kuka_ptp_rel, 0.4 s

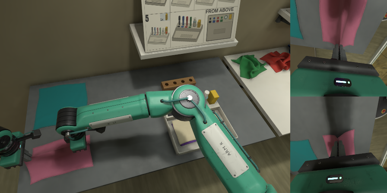R joints 103 -13 -101 74 -74 80 -5, 506 223 887, -1 1 -100, -100 1 1, 3. L joints 100 75 -99 111 93 -91 -55, 505 434 886, -1 0 -100, -100 1 1, 3. Torso joints 515. Base. Camera 217 88 1601, 53 -20 -82, -27 -96 6

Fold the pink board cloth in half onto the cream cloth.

R: PTP_REL {A1 3.07, A2 0.36, A3 2.81, A4 -0.76, A5 2.27, A6 3.22, A7 -0.69}
R: GRIP(3.3)
L: PTP_REL {A1 4.31, A2 -0.62, A3 1.38, A4 -0.88, A5 3.06, A6 -4.80, A7 -0.02}
L: GRIP(0.0)
